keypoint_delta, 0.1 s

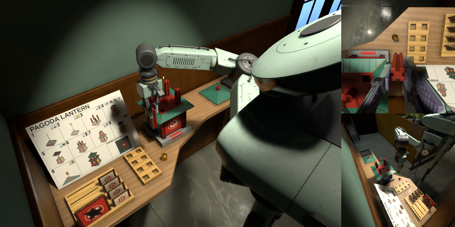R -96 604 714, 0 100 -1, -80 -1 -59, 21. Base. Camera 889, -2 66 75, 100 4 0

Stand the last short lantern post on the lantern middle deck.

R515481547493500495510500508 B500500500
